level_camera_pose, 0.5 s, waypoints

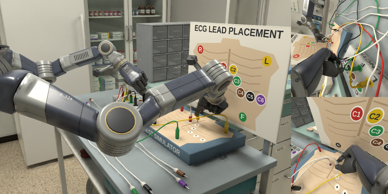R 181 329 849, -37 82 43, 76 0 65, 0, tips 14 35 126, 16 56 127, 7 44 67, -10 42 60, -21 40 54. L -16 339 1078, 52 82 24, -43 1 90, 0, tips 14 -36 125, 16 -58 126, 7 -44 65, -10 -41 57, -22 -41 53. Base. Camera 422, 0 31 95, 100 1 0
R545582462463582543576500565000t500500500i500500500m500500500r500500500l500500500 L496585520552582524457501590000t500500500i500500500m500500500r500500500l500500500 B500500500

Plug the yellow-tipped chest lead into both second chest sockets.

Rt503511497i501491497 L495574521538592514437514576000t502488496i502512496m500499498r500498498l500500499
